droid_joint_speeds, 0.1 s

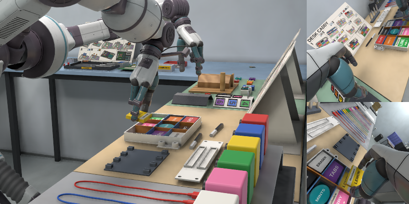R joints 155 14 -116 107 117 -105 168, 588 -15 85, -18 -1 -98, 0 -100 1, 41, tips 21 17 153, 21 101 155, 8 55 79. L joints -18 96 68 117 101 -64 -3, 634 391 153, 0 0 -100, -81 59 0, 50, tips 21 -10 153, 21 -106 155, 9 -54 93. Torso joints 292. Base. Camera 1042 -1148 406, -33 91 -23, 94 34 -2

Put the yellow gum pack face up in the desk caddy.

[-0.05, -0.01, -0.03, 0.00, -0.04, 0.04, 0.02, 0.79, 0.000, 0.000, 0.000, 0.000, 0.000, 0.000, 0.000, 0.000, 0.000, 0.00, 0.01, 0.00, 0.00, 0.00, 0.00, 0.00, 0.58, 0.000, 0.000, 0.000, 0.000, 0.000, 0.000, 0.000, 0.000, 0.000, 0.000, 0.000, 0.000, 0.00]
